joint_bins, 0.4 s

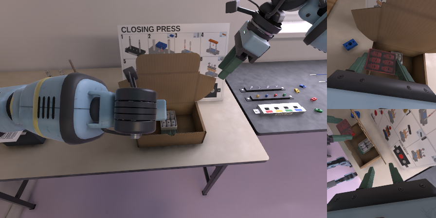R joints 128 36 -78 79 -77 85 -32, 620 -161 213, 10 39 -92, 97 -23 0, 42. L joints 115 24 -86 120 -138 100 95, 535 66 119, 67 6 -74, 9 -100 1, 75. Torso joints 311. Base. Camera 223 3 462, 68 2 -73, 3 -100 0

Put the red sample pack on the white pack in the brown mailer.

121 111 129 86 136 145 54 97 130 88 118 92 128 126 137 151 129 128 128 128
